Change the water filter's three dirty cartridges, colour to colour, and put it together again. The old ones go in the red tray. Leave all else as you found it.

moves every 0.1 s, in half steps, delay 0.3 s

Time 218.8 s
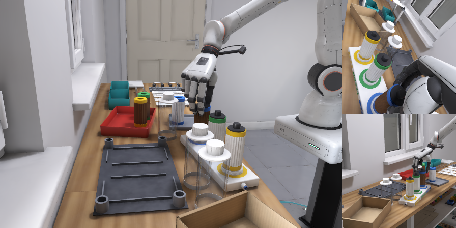C519 R532578497500600501447500415051t521527677i534600679m509599679r486557594l470555584e634463515

Rt502531492i498482496m500484495r500500496l501501496
R502488500t502530493r500500496
R502470500r500501496l500501497
R500446500498500500500r500501496l500501497
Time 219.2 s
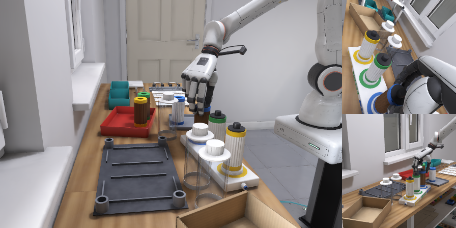C519 R532578498500600501446500416048t522532676i534602678m508601678r486557589l470556580e634463515

R500424500
R500408502i498484497r499501496l500501497
R502400502
R502396500
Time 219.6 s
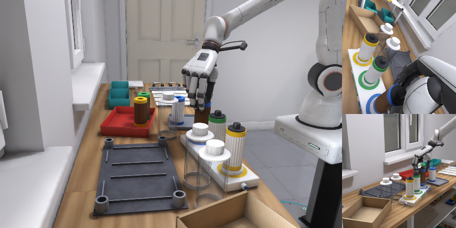C519 R532572497500600500446500416048t521530676i534601678m509599678r486558584l470558576e637463514

R500396500r500502499l500501499
R489400507500504498500
R467410517500508498500
R442436529500514498500
